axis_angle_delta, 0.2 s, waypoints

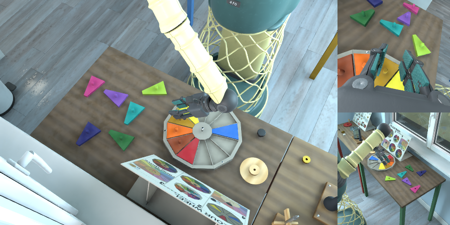R 661 9 888, 21 -74 -63, -96 -27 0, 39. Camera 1171 336 1977, -39 -28 -88, -53 85 -4

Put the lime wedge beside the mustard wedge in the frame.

position: -3.4 -7.5 1.0; rotation: 0.17 0.07 0.98 15.1; gripper: 5.0
